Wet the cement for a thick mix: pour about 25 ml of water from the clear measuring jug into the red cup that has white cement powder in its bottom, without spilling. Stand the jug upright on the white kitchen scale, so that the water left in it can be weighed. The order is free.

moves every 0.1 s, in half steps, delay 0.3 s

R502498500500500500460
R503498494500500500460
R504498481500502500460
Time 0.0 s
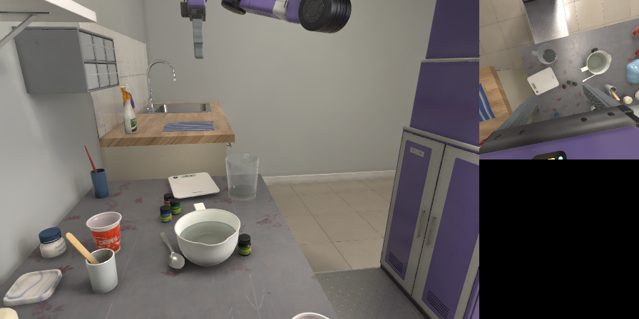C518 R470492475500600500512500401110e499435555

R506496461498504498480
R509496441496504496500
R513496422495506494500
R517496403493508495500
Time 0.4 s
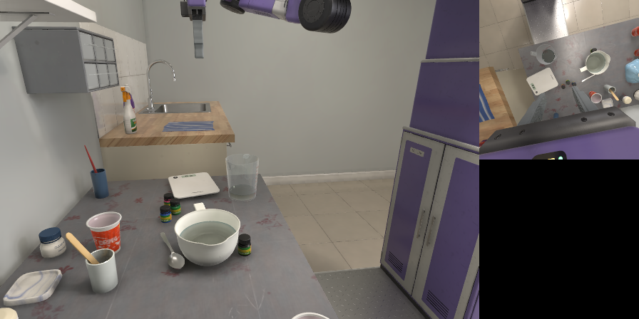C518 R471492471501600499511499401060e496435552

R518494393493510495500
R518494391493510495500
R518496391491510495500
R518496391491510495500
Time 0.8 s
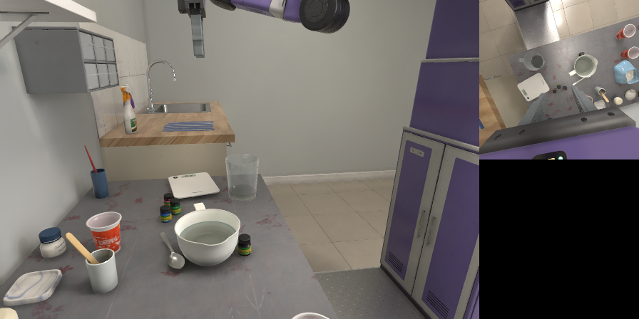C518 R474492451505600495505495400060e486433538

R516494393491508495500
R516494393491508495500
R517494401493508495500
R515496416493508495500e486494431
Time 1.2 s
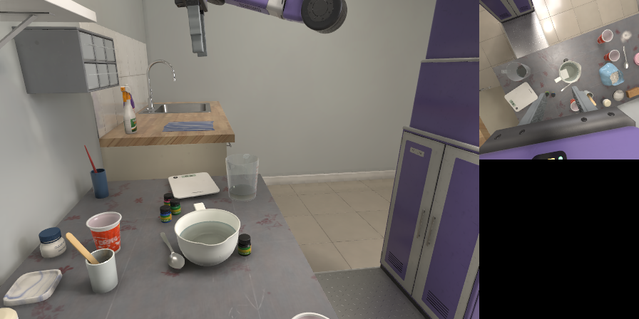C518 R478491424509599489497489401060e478432519

R511496438496506496500e493494453
R508494461496504498500
R504496479
R501498494
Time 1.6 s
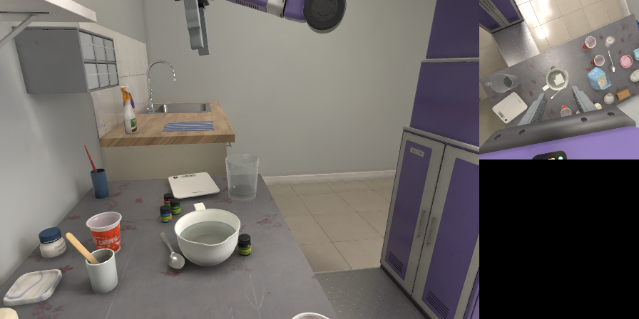C518 R481491409512598485492486401060e474432504

hold
hold
hold
hold
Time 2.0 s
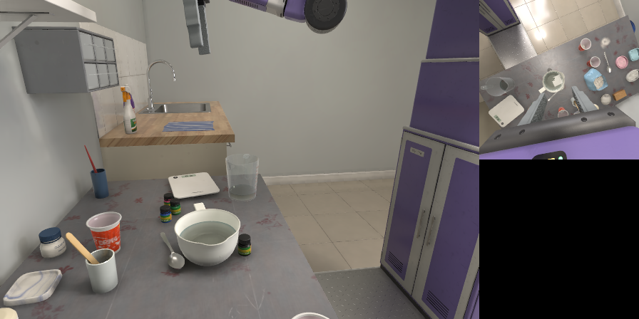C518 R481491406512598484491485402060e474432502

R502496502
R502494504
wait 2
R502498502
R503502510498502498500
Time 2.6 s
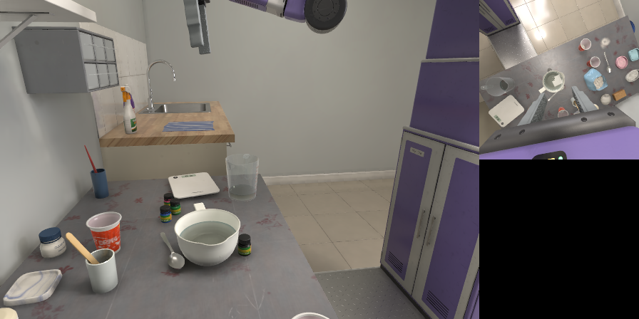C518 R481490406512598484491485402060e474432502

R506510517496506496500
R512520533493512495500
R515530545491516491500
R519542560486522487500
R522550572484526486500
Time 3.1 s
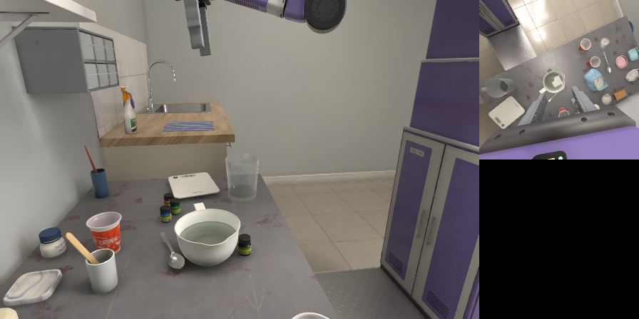C518 R482492409513597482488483402060e475434508

R523554580484526486500
R523554580484528484500
R525554580484528484500
R525556580484528484500
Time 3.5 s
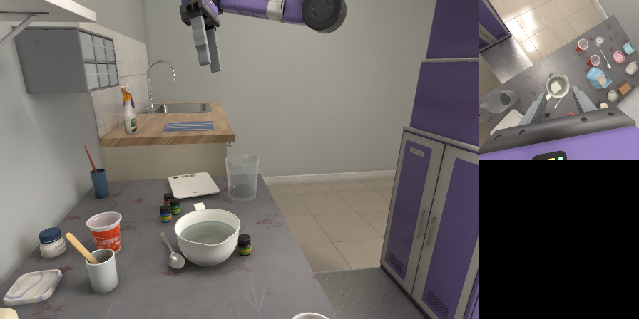C518 R486502423517594469469476408060e480446532

R525556580484528484500
R523554580482528484500
R523554578482528484500
R521554578484528484500
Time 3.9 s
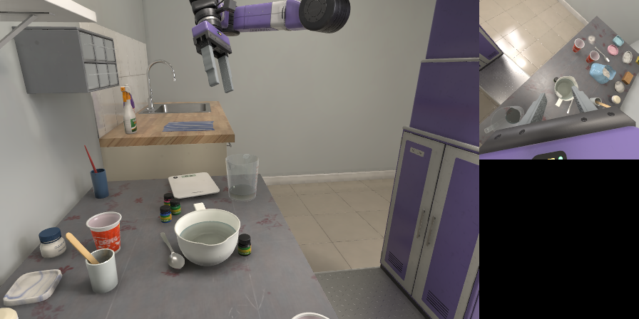C518 R491515440520586454447470421060e498464558

R521554580484528484500
R521554580484528484500
R521554580486528483500
R521556580486528483500
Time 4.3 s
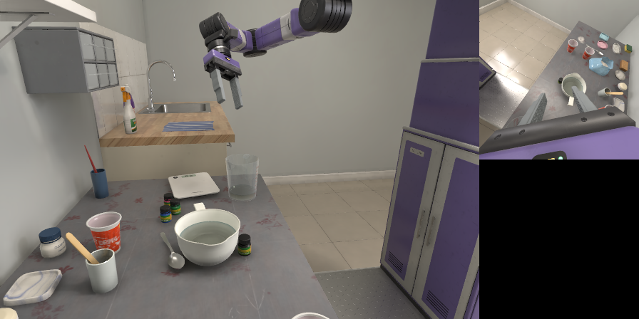C518 R495527457518577438428468438060e528481575

R521556580484528484500
R519554580484528484500
R519554580486528483500
R519554580486528483500
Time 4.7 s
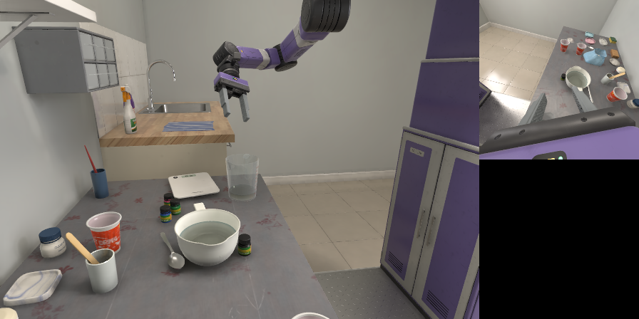C518 R500541477511564424412472463060e560493580

R519554582484526484500
R517554583484526486500
R517556581484528484500
R517554581484528484500
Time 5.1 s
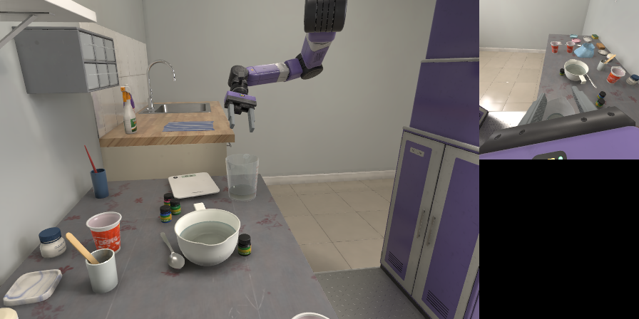C518 R504552493503555417404479483060e583499575

R517552577486526485500
R516548571488524485500
R513540559488520487500
R509530547491516491500
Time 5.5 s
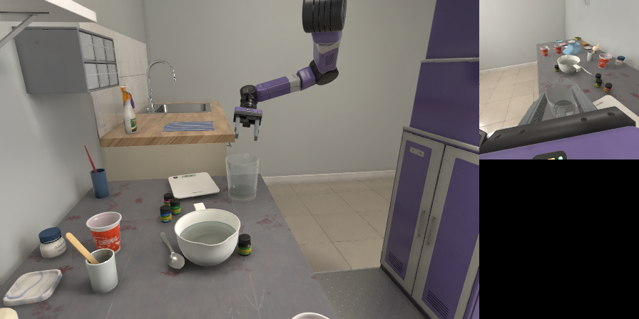C518 R507564511490544411401489505060e594504570

R506520532495512494500
R504512520498506496500
R503506510
hold
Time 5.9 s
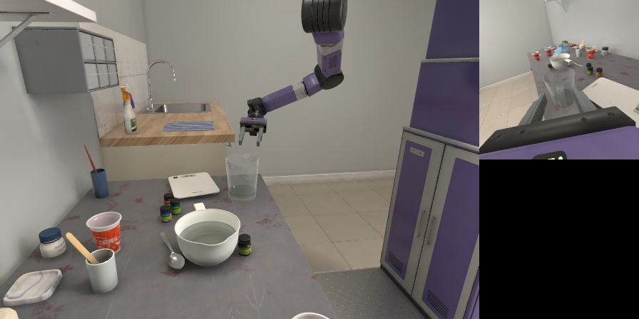C518 R510572523481538410402498520060e596507567

hold
hold
R500498498500502500500
hold
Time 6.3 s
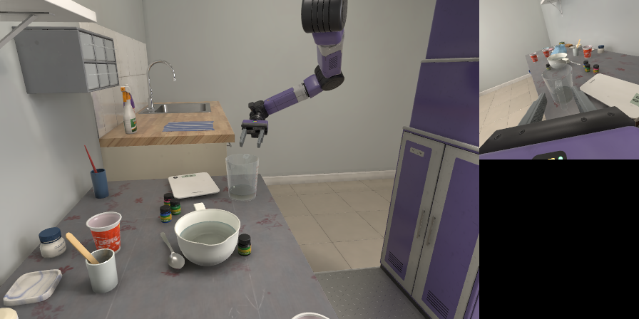C518 R510574525480537410402500522060e596508567

R499502490498500500500
R496508480494500501500
R494516466488500501500
R491522453484500504500
R490524445484500504500
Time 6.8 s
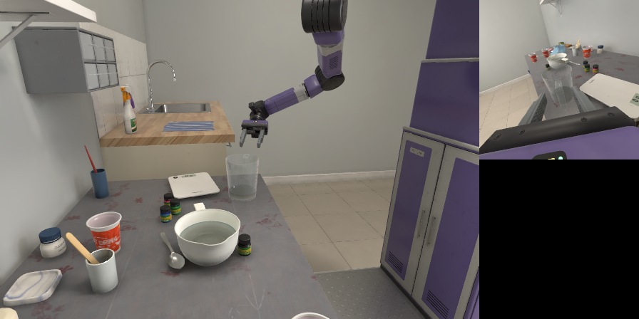C518 R510574524479536409403500522060e596509566

R490522445484502504500
R491518453486502504500
R492514463490500503500
R495510476494500503500
